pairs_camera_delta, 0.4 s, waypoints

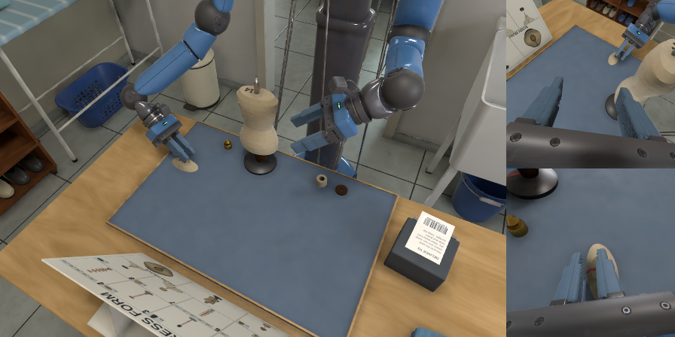R -199 -42 1052, 66 74 14, -48 56 -68, 19. L 98 -76 765, -81 32 49, 7 -78 62, 70. Base. Camera 821, -5 -62 -78

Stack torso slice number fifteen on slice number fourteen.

R: position x=+1 y=+0 z=+4 rotation rx=+8.3 ry=+3.2 rz=-3.0 | L: position x=+0 y=+0 z=+0 | base forward=+0 left=+0 turn_left=+0.0
